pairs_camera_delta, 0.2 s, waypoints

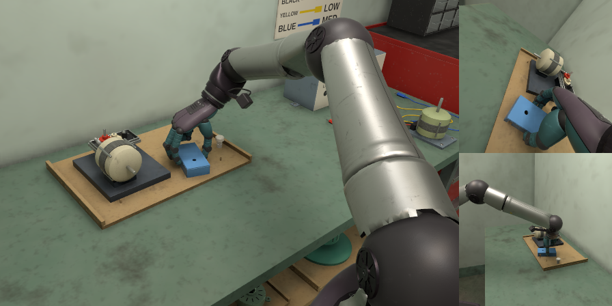R -91 7 1025, -6 85 52, -92 16 -37, 51, tips 15 12 125, 23 78 125, 6 78 126, -10 40 65, -21 39 59. Camera 585, 6 -85 -53

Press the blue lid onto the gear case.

position x=-1 y=-12 z=-8 grip=-16 thumb thumb_x=+2 thumb_y=+30 thumb_z=-6 index index_x=-1 index_y=-14 index_z=-2 middle middle_x=-1 middle_y=-13 middle_z=-4 ring ring_x=+0 ring_y=+0 ring_z=-3 little little_x=+0 little_y=+0 little_z=-3
